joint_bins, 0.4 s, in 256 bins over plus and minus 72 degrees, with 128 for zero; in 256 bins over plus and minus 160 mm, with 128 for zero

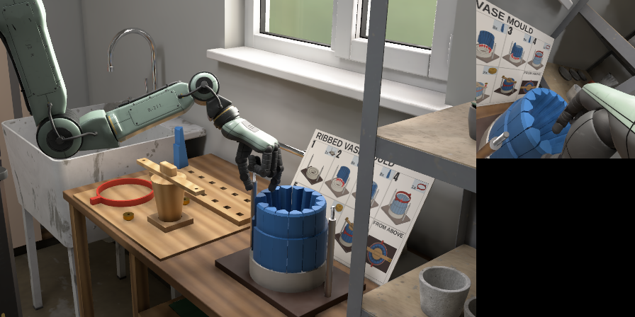R joints 40 4 107 -28 -77 30, 421 -395 240, -9 -13 -99, 28 -95 10, 22, tips 19 28 148, 20 84 150, 8 53 80, -13 49 72. Torso joints 831. Camera -701 -1155 814, 75 56 -35, 59 -80 0

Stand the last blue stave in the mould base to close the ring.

116 127 135 128 121 128 47 128 129 128 128 128 128 127 127 132 128 128 131 128
